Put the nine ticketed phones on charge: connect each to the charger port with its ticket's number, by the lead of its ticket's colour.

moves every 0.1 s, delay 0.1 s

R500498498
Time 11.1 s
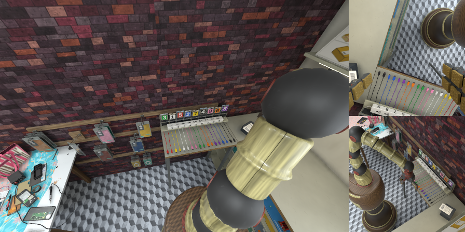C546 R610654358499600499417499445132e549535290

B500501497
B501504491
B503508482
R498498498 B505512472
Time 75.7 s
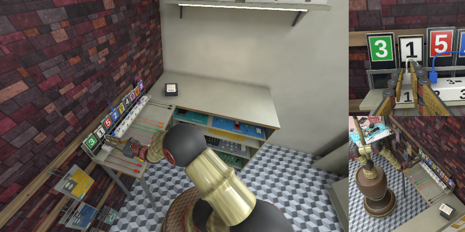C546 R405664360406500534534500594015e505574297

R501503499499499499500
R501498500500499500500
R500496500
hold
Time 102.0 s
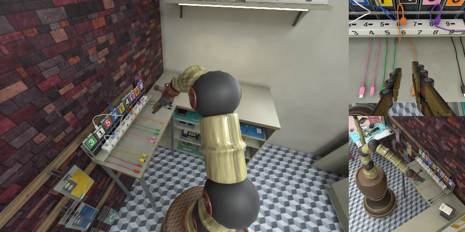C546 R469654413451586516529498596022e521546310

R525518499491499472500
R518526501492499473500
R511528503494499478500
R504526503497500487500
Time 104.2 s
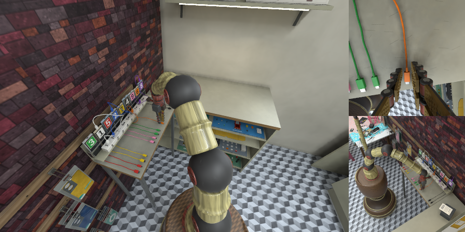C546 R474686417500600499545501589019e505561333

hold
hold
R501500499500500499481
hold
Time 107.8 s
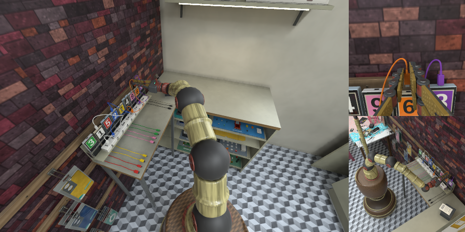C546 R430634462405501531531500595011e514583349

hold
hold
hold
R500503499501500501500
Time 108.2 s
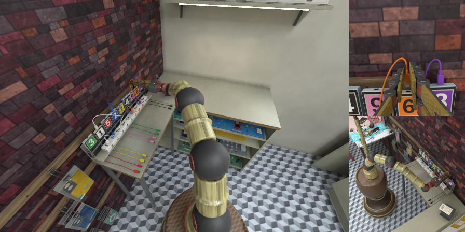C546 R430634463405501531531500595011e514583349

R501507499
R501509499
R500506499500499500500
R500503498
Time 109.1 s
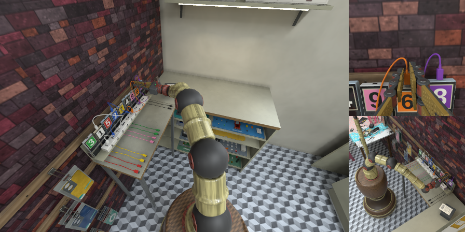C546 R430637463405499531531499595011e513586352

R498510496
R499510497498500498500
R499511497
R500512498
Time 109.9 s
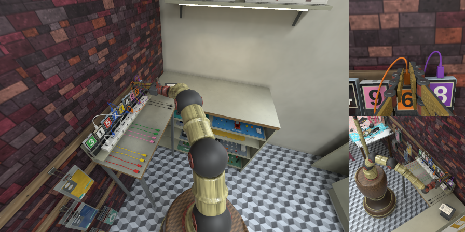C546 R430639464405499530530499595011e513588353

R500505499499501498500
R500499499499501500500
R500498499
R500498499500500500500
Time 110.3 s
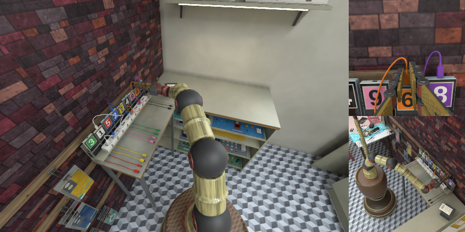C546 R430639464405498531531500595011e513587353

hold
hold
R500497498
R500497498500500500500
hold
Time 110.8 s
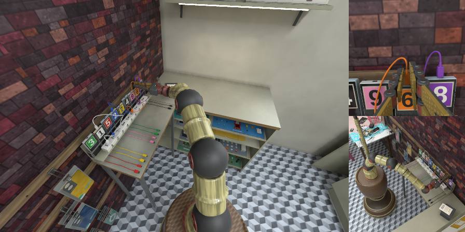C546 R430639463405499530530500595011e513587352

hold
R500497498500500500511
hold
hold
hold
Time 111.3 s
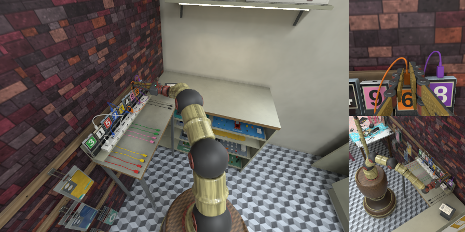C546 R431639463405499530530500595011e514586351

hold
R500499498
hold
hold
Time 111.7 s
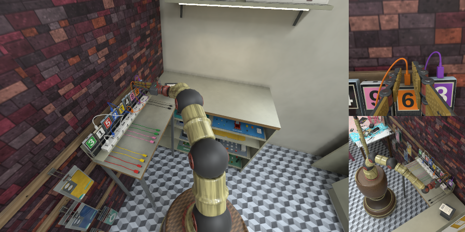C546 R431638463405499530530500595022e514586351

R503497498
R511496495
R522496492499500498500
R532499490495497493500
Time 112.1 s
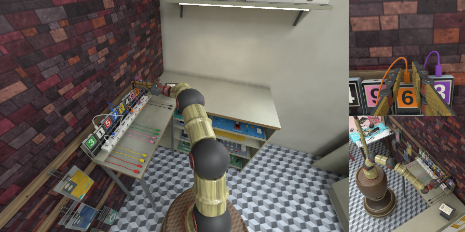C546 R434638462405499530530500595022e515586351

R536504490490494487500
R533510493486493482500
R530516495484492477500
R528518496484492475500
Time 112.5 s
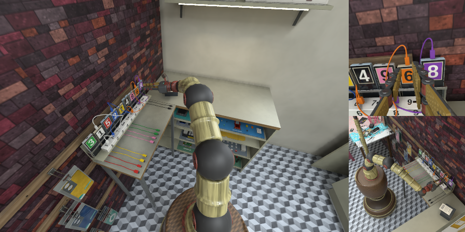C546 R447641459405522521524510597022e521579350

R529517496485493473500
R530517496486494472500
R531517496488495471500
R531519496490496471500
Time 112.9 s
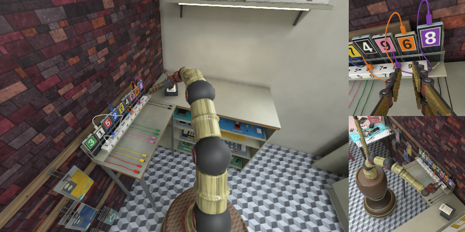C546 R460649457419558503520523595022e523578353

R531518495493497470500
R532518495495498469500
R533516496498498469500
R533517496500499469500
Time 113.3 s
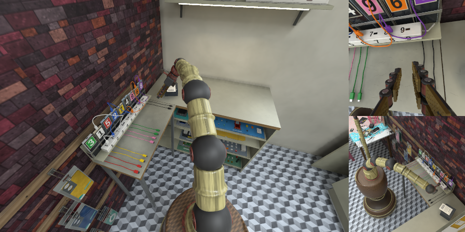C546 R473658456450586493526522594022e520579356

R533518496503499469500
R534518496505500470500
R533516496506500475500
R528514497505500485500
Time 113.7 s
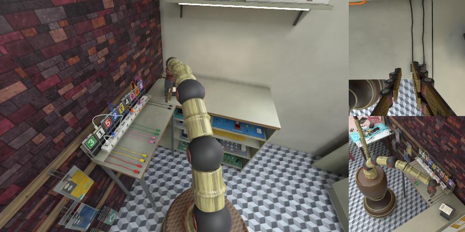C546 R488666454489599497532507595022e514578355

R520510497503500493500
R511505498501500497500
hold
hold
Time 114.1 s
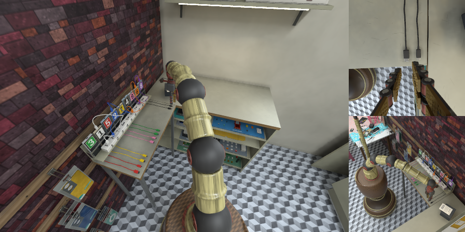C546 R495670454499600500532500595022e514576353

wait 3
R500498498
hold
hold
R495503499
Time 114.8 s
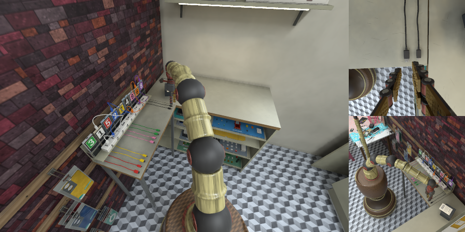C546 R495670454499600500532500595022e514576352

R490510501
R484519504
R481524506
R483527504
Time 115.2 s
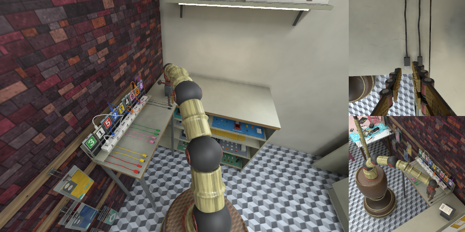C546 R490676456500600500532500595022e512579355

R489526501
R495519500
R499513499
R500505499
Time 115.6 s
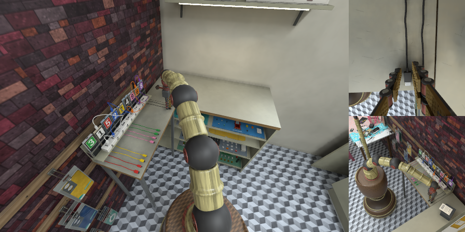C546 R486686457500600499532501595022e509586358

hold
R500500498
hold
R500500498500500500478
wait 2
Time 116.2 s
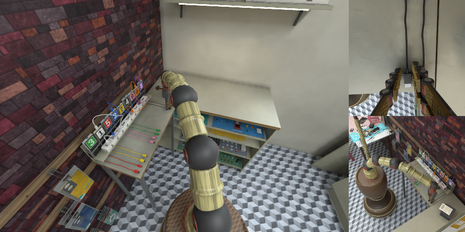C546 R486687457500600500532500595022e509586358

hold
hold
hold
hold
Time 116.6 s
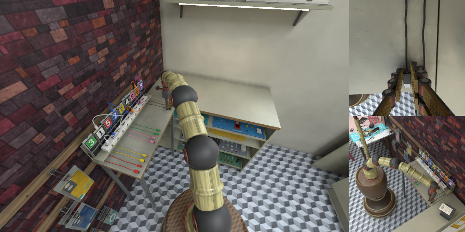C546 R486687457500600500532501595015e509586359

hold
R500498499
R500490499
R500481499
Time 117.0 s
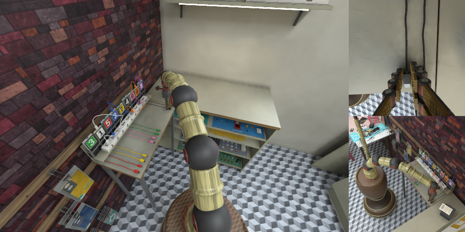C546 R486687457500600499532501595015e509586358

R496468495501500502500
R491462489502500505500
R481465479505499513500
R472474470506499520500
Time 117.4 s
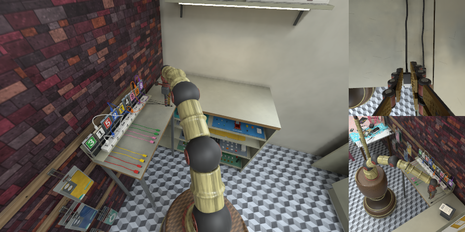C546 R483675454494600502532500595015e510580354

R467481465507500525500
R464484464508500527500
R463485463508500528500
R463485463508500528500
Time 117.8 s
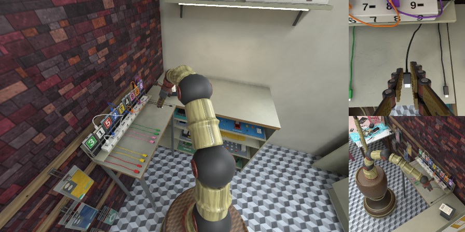C546 R469668441460591514532500595015e515563338

R464485463509499528500
R464485463509499528500
R464485463508500528500
R464485463508500528500
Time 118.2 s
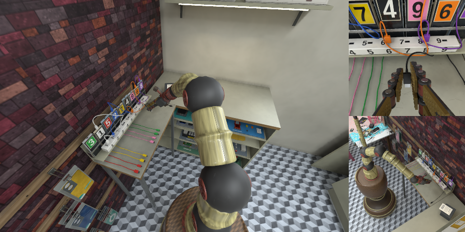C546 R454661426429566524532500595015e519557324

R464485463509499529500
R464485464509499529500
R462489465509499529500
R461494466509500528500
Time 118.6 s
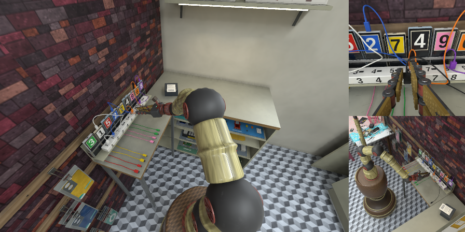C546 R438655412410530530532500595015e519561317

R463502470507500522500
R466507475505500515500
R472508481503499509500
R480507486
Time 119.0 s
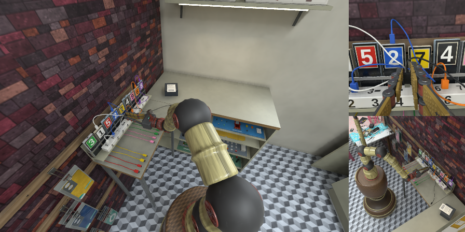C546 R424657401405502532532500595015e512571318

R490504492
R497500497
R501499499500500500500
R501498500
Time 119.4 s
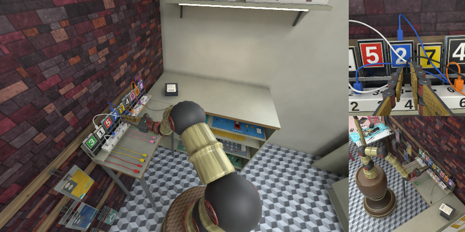C546 R420659398405500532532500595015e509574319

hold
Re501509496
Re502510495
hold
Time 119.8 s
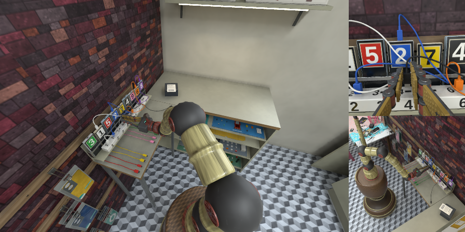C546 R419659398405499532532500595015e509575318

R501500499
R501503500501501500500
R501507500501502500500
R501508499
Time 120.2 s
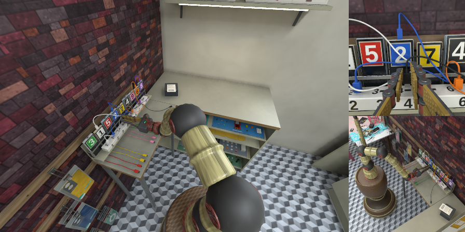C546 R419660398405499533533500595015e509576318

R501506499
R501502499
R501501499
R501501499500500499500
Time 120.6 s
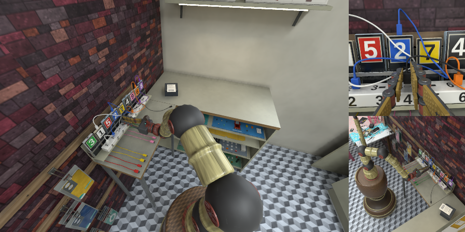C546 R419662398406499534534499594015e508578319

hold
R501500499
R501497499500500500500
R500494500
R500491500500500501500
R500491500
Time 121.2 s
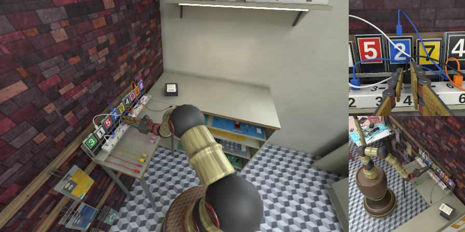C546 R419661398406499534534499594015e509577318

R500494499
hold
hold
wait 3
R502499500
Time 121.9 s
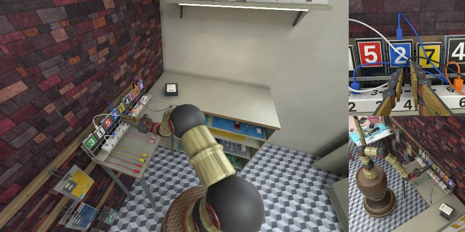C546 R419660398406498534534499594015e509576318

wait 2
R501498500
hold
R501499499500500499500
R501500499500500498500
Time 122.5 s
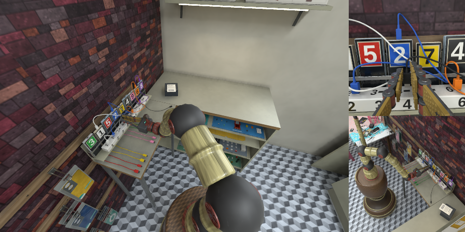C546 R419660399406498534534499594015e509576318

R500501499499499497500
R500502499
R501502499
R501504499
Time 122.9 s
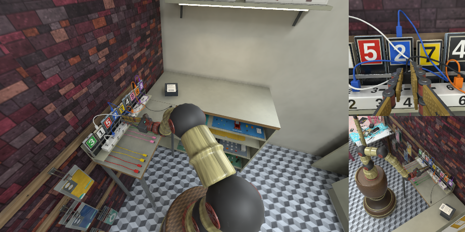C546 R419661399406502533533499594015e509576318

R501504499
hold
R501501499
hold
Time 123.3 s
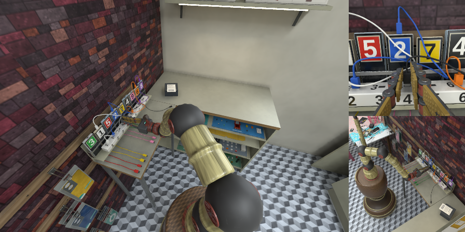C546 R419663399406501533533499594015e508577319

hold
R501504498499500499500
R501506496499500498500e499504500
R501507496e499504500
R501508496498499498500
